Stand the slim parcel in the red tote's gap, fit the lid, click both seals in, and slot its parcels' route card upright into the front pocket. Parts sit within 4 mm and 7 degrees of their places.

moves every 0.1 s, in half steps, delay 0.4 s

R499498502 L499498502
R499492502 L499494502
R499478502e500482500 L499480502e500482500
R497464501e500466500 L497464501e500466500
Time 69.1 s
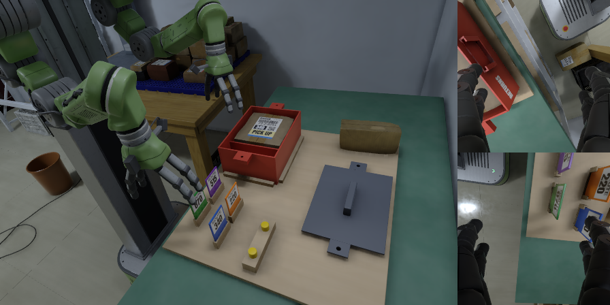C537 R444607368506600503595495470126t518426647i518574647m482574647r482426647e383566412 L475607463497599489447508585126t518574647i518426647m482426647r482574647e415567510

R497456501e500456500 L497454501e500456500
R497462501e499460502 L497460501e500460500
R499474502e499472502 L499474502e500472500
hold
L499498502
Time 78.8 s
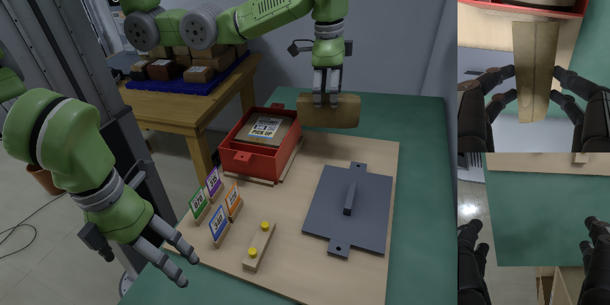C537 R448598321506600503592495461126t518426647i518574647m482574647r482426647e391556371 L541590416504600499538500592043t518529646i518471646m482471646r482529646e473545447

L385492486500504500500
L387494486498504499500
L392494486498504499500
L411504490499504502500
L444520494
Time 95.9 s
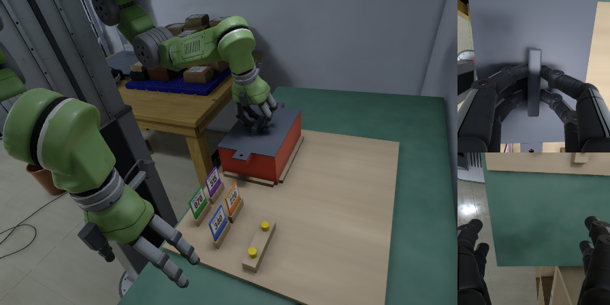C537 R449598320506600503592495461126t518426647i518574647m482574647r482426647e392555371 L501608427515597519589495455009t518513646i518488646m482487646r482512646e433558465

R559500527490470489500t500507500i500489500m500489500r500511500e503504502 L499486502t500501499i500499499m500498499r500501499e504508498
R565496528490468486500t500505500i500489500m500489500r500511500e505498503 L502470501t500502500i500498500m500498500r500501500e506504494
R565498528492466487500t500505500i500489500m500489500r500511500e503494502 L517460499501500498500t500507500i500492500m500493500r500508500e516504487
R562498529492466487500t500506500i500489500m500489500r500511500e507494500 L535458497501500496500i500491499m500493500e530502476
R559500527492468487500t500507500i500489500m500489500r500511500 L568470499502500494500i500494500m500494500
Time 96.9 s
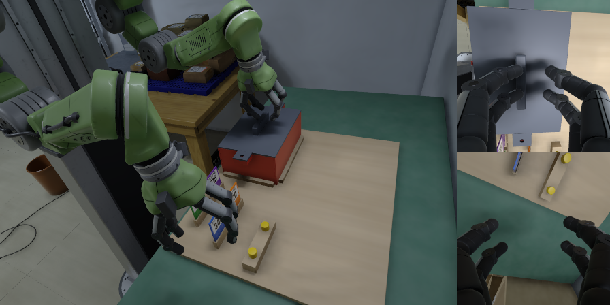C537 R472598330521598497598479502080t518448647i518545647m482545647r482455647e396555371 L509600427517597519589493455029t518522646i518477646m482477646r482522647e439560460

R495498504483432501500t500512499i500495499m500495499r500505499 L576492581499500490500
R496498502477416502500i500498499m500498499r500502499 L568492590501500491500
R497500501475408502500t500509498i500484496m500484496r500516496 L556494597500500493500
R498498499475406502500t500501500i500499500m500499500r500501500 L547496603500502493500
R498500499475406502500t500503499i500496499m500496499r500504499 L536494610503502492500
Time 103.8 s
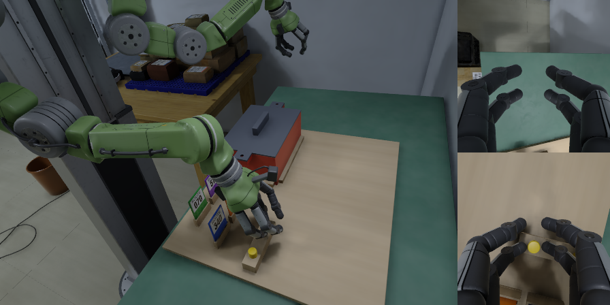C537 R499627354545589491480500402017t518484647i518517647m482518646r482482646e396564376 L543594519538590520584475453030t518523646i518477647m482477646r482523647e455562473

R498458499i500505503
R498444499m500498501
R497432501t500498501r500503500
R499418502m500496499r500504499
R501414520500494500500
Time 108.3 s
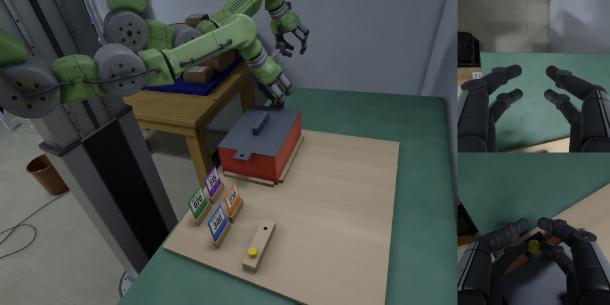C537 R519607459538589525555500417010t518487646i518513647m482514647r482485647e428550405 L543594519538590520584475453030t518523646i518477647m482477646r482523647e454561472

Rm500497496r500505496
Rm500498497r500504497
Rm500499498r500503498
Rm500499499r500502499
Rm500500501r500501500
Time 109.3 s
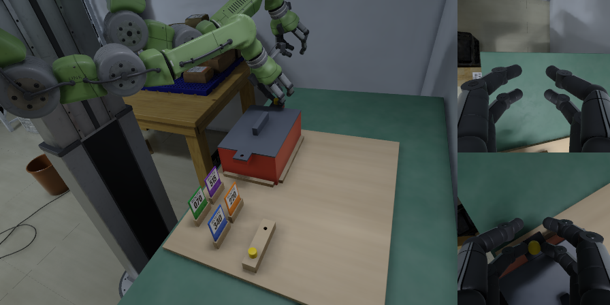C537 R520607459538589525555500417024t518480646i518520647m482516644r482485644e428550405 L543594519538590520584475453030t518523646i518477647m482477646r482523647e454561472

R498484499m500502501r500497501
hold
hold
hold
Rt500505500i500495500m500495500r500504500
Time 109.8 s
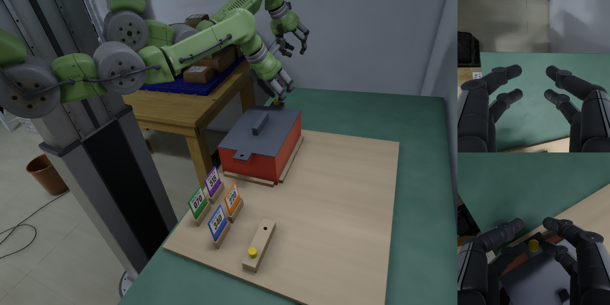C537 R520603459538589525555500417024t518480646i518520647m482519646r482482646e428549405 L543594519538590520584475453030t518523646i518477647m482477646r482523647e454561472

hold
Rt500505500i500495500m500495500r500504500
Rt500505500i500495500m500495500r500504500
Rt500505500i500495500m500495500r500504500
Rt500505500i500495500m500495500r500504500
Rt500505500i500494500m500495500r500504500
Rt500505500i500494500m500495500r500504500
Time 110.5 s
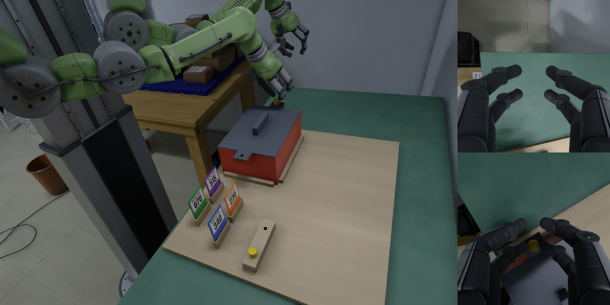C537 R520603459538589525555500417014t518485646i518515647m482516647r482484646e428549405 L543594519538590520584475453030t518523646i518477647m482477646r482523647e454561472

Rt500505500i500494500m500494500r500504500
Rr500504500
R496500499i500497499r500504500
R496506499i500494497m500496498r500502499
R494512498t500505498i500492497m500493497r500505498
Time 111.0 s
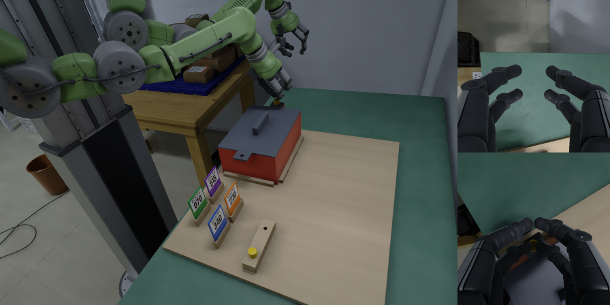C537 R520603459538589525555500417000t518493647i518508647m482509647r482490646e428549405 L543594519538590520584475453030t518523646i518477647m482477646r482523647e454561472

R494518498i500492497
R494524498r500505498
R494530498
R494532498
hold
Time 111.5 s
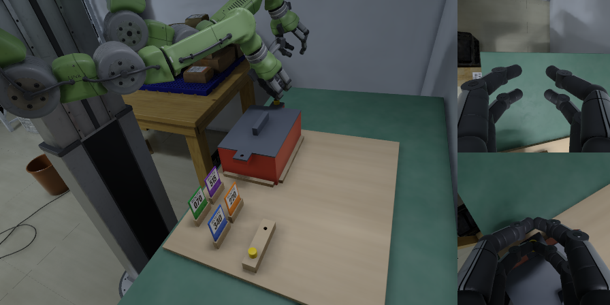C537 R520603459538589525555500417000t518494647i518506647m482505647r482492647e428549405 L543594519538590520584475453030t518523646i518477647m482477646r482523647e454561472

Ri500493497
Rt500504498
Ri500494497
R494520498t500501498i500496497m500497499r500503499
R494500498t500492499i500507499m500506500r500495500
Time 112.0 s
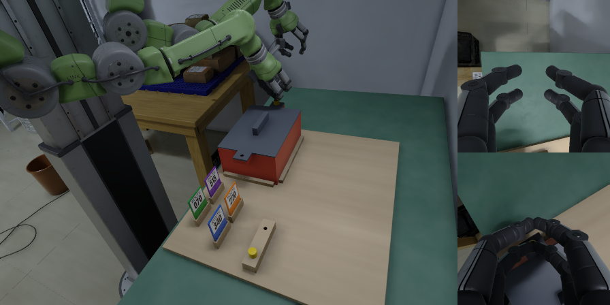C537 R520604459539588525555499417000t518494647i518506648m482505646r482492646e429549405 L543594519538590520584475453030t518523646i518477647m482477646r482523647e454561473

R494480498t500482500i500518500m500517501r500485501
R496462499t500481500i500521500m500520501r500482501
R493444488501502498500i500515500m500516501
R488434468500506500500
R482442440499510502500t500499500
R478470414501516503500
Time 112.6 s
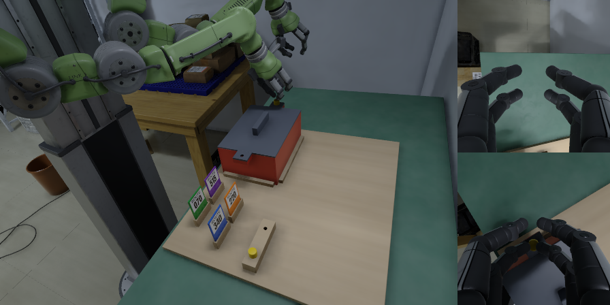C537 R520602459538589525555500417018t518482647i518516647m482514646r482484646e428549405 L544595519538590520584475453030t518523646i518477647m482477646r482523647e454561473

R477502396501520503500t500501500i500499500
R476518391499520502500i500499500
R474522390498520503500e456516457
R471524390498520503500e455512459 Le503504502
R473524391498522503500
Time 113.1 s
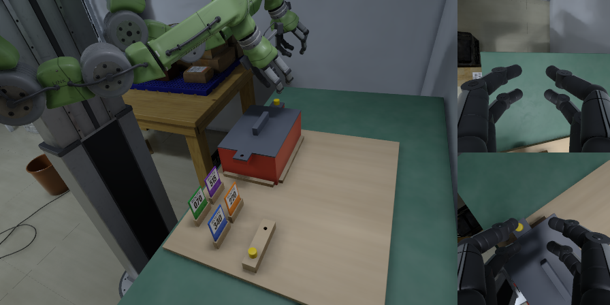C537 R516591445540589522548501412037t518473646i518527647m482526647r482474647e424547400 L543594519538590520584475453030t518523646i518477647m482477646r482523647e454561472

R473526391498522503500
R474522390499522502500
R472524389499520502500e464526471 Le500498500
R474524390499520502500
R473524391498522503500
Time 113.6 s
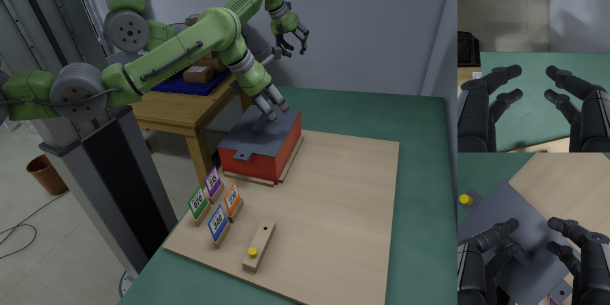C537 R510596417541590514531501405036t518474646i518526647m482526647r482474647e412552388 L543594519538590520584475453030t518523646i518477647m482477646r482523647e454561473

R475522393498522503500
R475522393498520503500
R473522391499520502500
R473524391499522502500
R474524390497522501500
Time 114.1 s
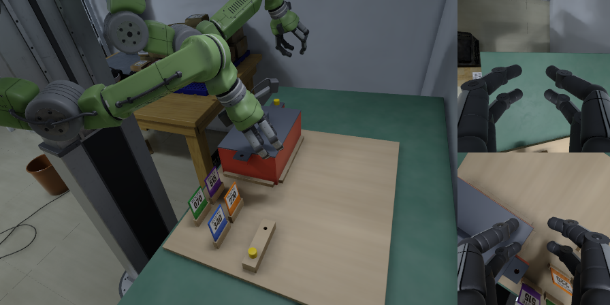C537 R504602389541591507513501401036t518474646i518526647m482526647r482474647e402557381 L543594519538590520584475453030t518523646i518477647m482477646r482523647e454561473

R473524391496520502500
R475522395498520503500
R476520398499520502500
R479518415499518502500
R483512439497512501500
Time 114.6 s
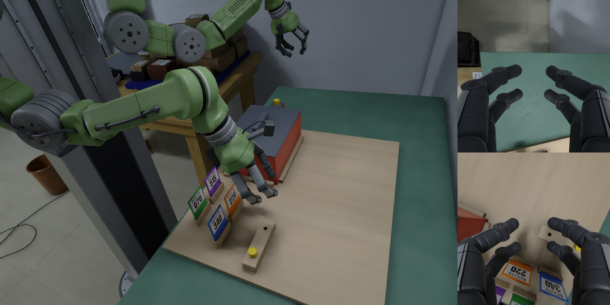C537 R497609361540592499495501400036t518474646i518526647m482526647r482474647e397560377 L543594519538590520584475453030t518523646i518477647m482477646r482523647e454561473

R489506462497508501500
hold
hold
hold
hold
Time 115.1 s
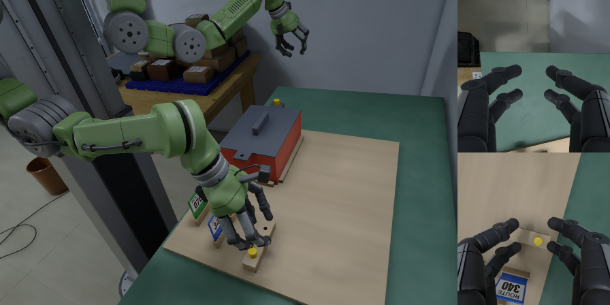C537 R492613340538592493481500402036t518474646i518526647m482526647r482474647e397561373 L543594519538590520584475453030t518523646i518477647m482477646r482523647e454561473

hold
R496510499t500502500i500497500m500496500r500503500
R496522499i500497499m500495499r500504499
R496536499t500509497i500486496m500485495r500514496
R497542501501500498500t500503500i500498500m500498500r500503500
R496540502t500507498i500490497m500490497r500509497
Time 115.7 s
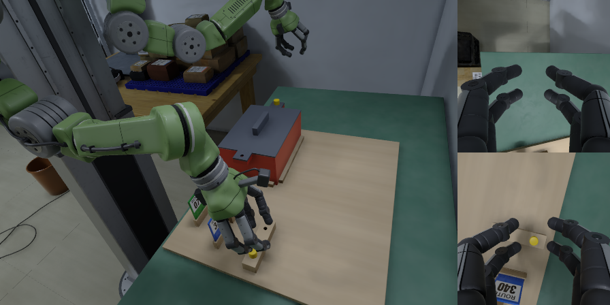C537 R492613339538592492480500402036t518474646i518526647m482526647r482474647e397561373 L543594519538590520584475453030t518523646i518477647m482477646r482523647e454561473

R496534499t500498502i500504502m500505502r500496502
R497528501
R498524499
R497514501
hold
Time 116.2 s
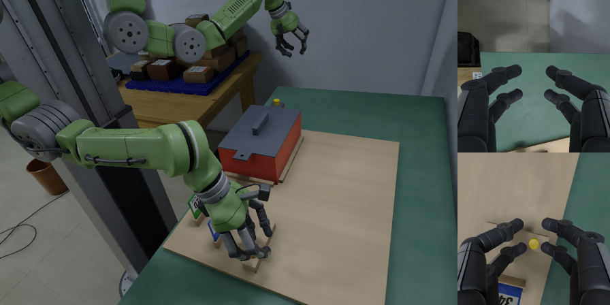C537 R492621339538592492480500402022t518480645i518518645m482517645r482482645e397564373 L543594519538590520584475453030t518523646i518477647m482477646r482523647e454561473

hold
hold
Rt500506500i500495500m500496500r500505500
hold
Rt500506500m500495500r500505500
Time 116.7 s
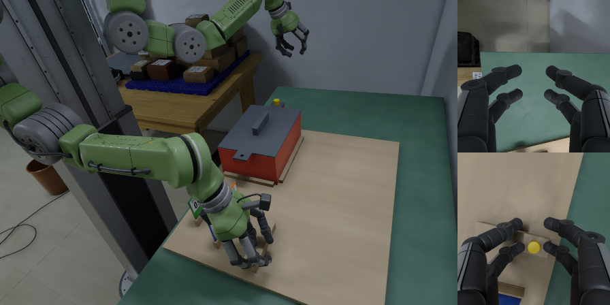C537 R492627339538592492480500402026t518479647i518521646m482521646r482479646e397566373 L543594519538590520584475453030t518523646i518477647m482477646r482523647e454561473

Rt500504500i500495500m500495500r500505500
Rt500503499i500497499m500497499r500503499
Rt500509496i500488495m500488495r500512495
R498492499t500513494i500481491m500480491r500520491
R498478499i500484493
R498464499t500506497i500491496m500483492r500518492e501484498
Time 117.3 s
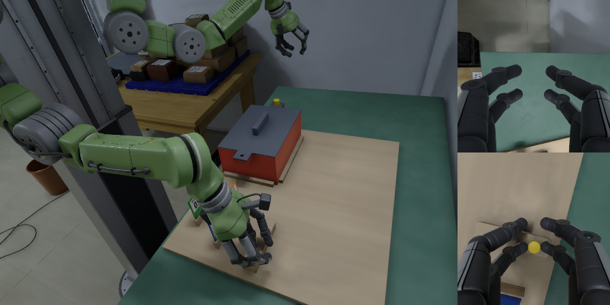C537 R492627339538592492480500402014t518486647i518516646m482516647r482484647e397565373 L543594519538590520584475453030t518523646i518477647m482477646r482523647e454561473

R497456501t500493503i500508504m500499501r500500501e503480499 Le498496499
R496452514i500509504
R495454540i500507504m500498501r500501501
R495456566
R496460586m500496500r500503500
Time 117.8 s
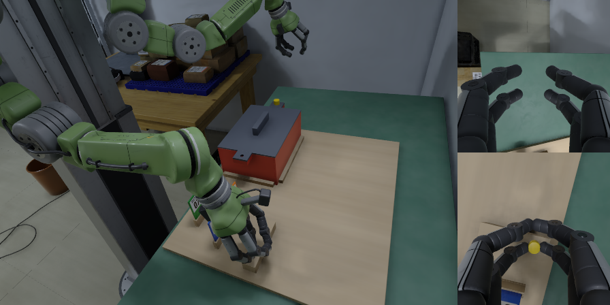C537 R492623339538592492480500402000t518494643i518505642m482514646r482486646e397564373 L543594519538590520584475453030t518523646i518477647m482477646r482523647e454561473

R495462595r500504499
R496464598m500496499
R494464597r500505498
R494464597m500495498e499500509
R494464597r500505498
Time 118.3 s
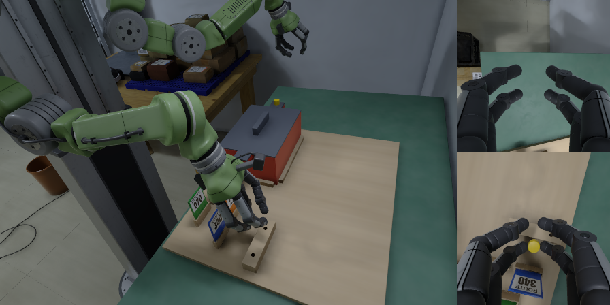C537 R491613348539592492480500402010t518487646i518513647m482515647r482484648e393561376 L543594519538590520584475453030t518523646i518477647m482477646r482523647e454560473

R494464597r500505498
R496464593m500495498r500506498
R494468589m500494497e517496511
R493482572e518508512 Le500500500
R496502546r500507498
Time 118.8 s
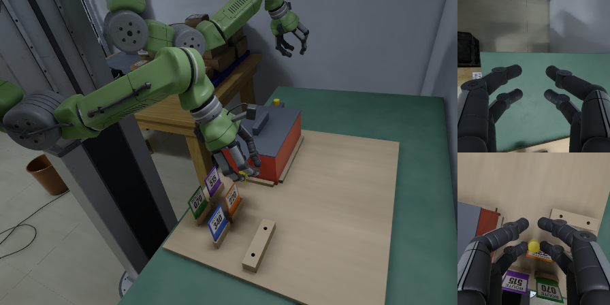C537 R491603376538592492480499402010t518487646i518513647m482515648r482485647e391560379 L543595519538590520584475453030t518523646i518477647m482477646r482523647e454561473

R497514519
R497510505m500493497r500507497
Rr500507497
Rr500508497
hold
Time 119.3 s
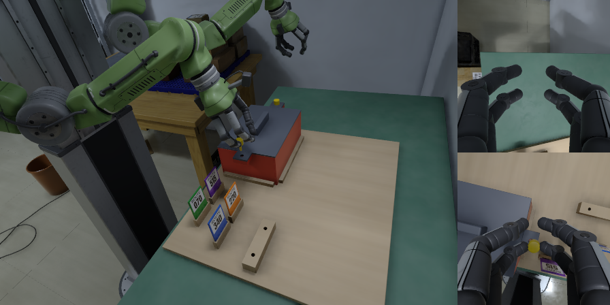C537 R490597396538592492480499402010t518487646i518513647m482515647r482485647e394560382 L543594519538590520584475453030t518523646i518477647m482477646r482523647e454561473

R497506501m500492497
R497516501
R496520499
R496520499r500509497
R496518499m500491497
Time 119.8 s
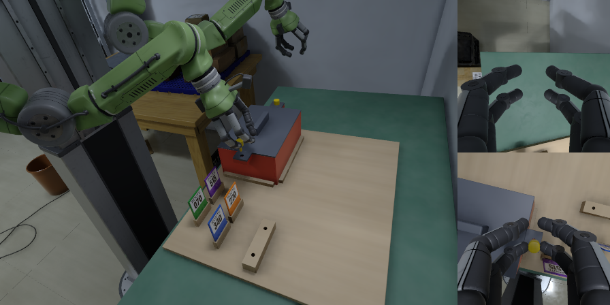C537 R490599397538592492480500402010t518487646i518513647m482515647r482485647e394561382 L543594519538590520584475453030t518523646i518477647m482477646r482523647e454561473

R498516499
R498516499
R498518499
R497512501m500490497r500510496
hold
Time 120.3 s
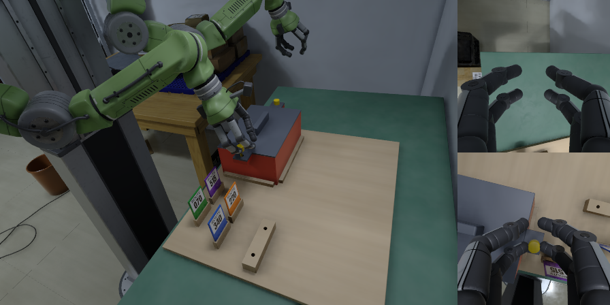C537 R490603397538592492480500402010t518487646i518513647m482515647r482485647e393562382 L543594519538590520584475453030t518523646i518477647m482477646r482523647e454561473

R497500498
hold
Rm500489497r500510497
Rr500511497
Rt500494500i500506500m500496497r500505497
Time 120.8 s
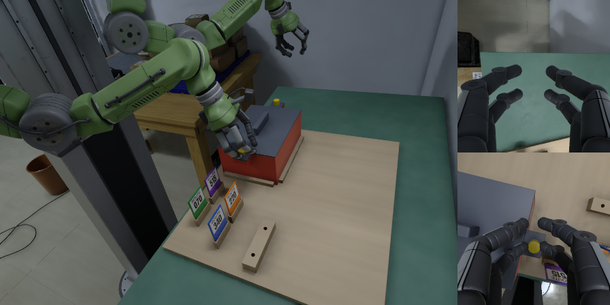C537 R490607397538592492480500402010t518487646i518513647m482515647r482486647e393564382 L543594519538590520584475453030t518523646i518477647m482477646r482523647e454561473

Rt500493500i500507500m500498497r500503497
Rm500499497r500502497
R497498501t500498500m500500498r500502498
Rm500501499r500501498
Rm500501500r500500499
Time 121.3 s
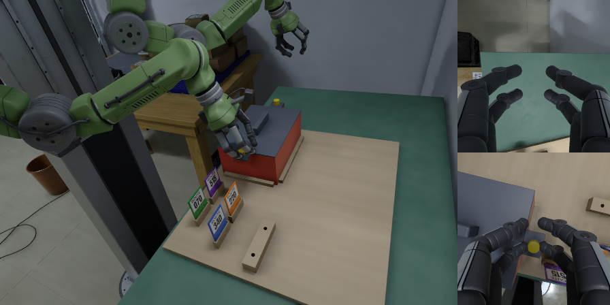C537 R490607397538592492480500402013t518485646i518514647m482514647r482485647e393564382 L543594519538590520584475453030t518523646i518477647m482477646r482523647e454561473

Rm500501500r500499500
Rm500502501
R498492499m500503501r500497501
R498486499r500497501
R498482499m500502501r500497502
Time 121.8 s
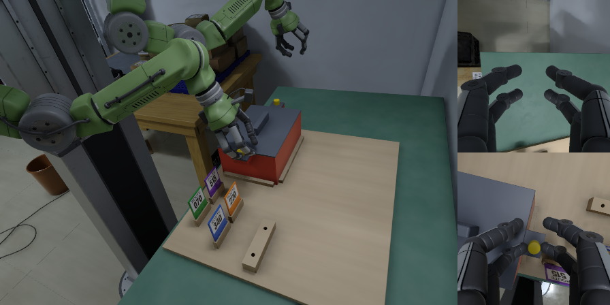C537 R490607397538592492480500402024t518480646i518520647m482516645r482484645e393564382 L543594519538590520584475453030t518523646i518477647m482477646r482523647e454561473

R497482498
R497484498
hold
hold
R497498501
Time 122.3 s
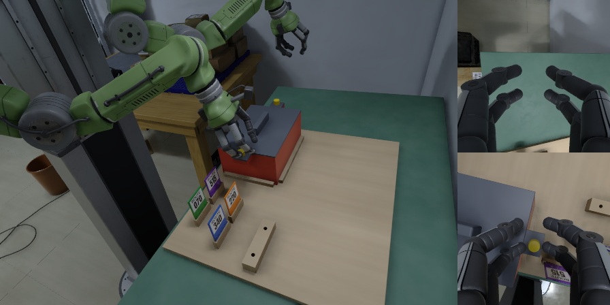C537 R490605397538592492480500402024t518480647i518520647m482519646r482481645e393563382 L543594519538590520584475453030t518523646i518477647m482477646r482523647e454561473

hold
Rt500505500i500494500m500495500r500506500
hold
Rt500505500i500494500m500495500r500506500
Rt500505500i500494500m500495500r500506500
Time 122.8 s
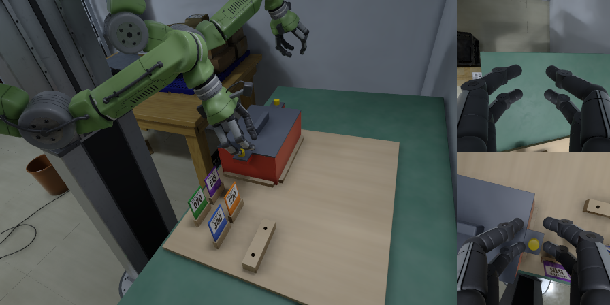C537 R490603397538592492480500402024t518480647i518520647m482520646r482480647e394562382 L543594519538590520584475453030t518523646i518477647m482477646r482523647e454561473

Rt500505500i500494500m500495500r500506500
Rt500505500i500494500m500495500r500506500
Rt500505500i500494499m500495500r500506499
Rt500505500i500494499m500495500r500506499
R498502499t500505500m500495500r500504500
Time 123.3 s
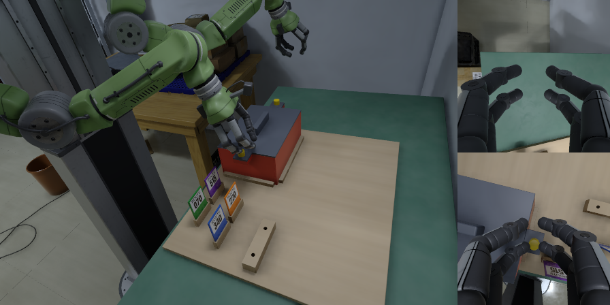C537 R490603397538592492480500402009t518487647i518512647m482514647r482488647e394562382 L543594519538590520584475453030t518523646i518477647m482477646r482523647e454561473

R498508499t500502499i500497499m500497499r500503499
R497514501t500504498i500493497m500494497r500506497
R497518501t500505498m500494497r500507497
R496522499m500494498r500506498
R496528499
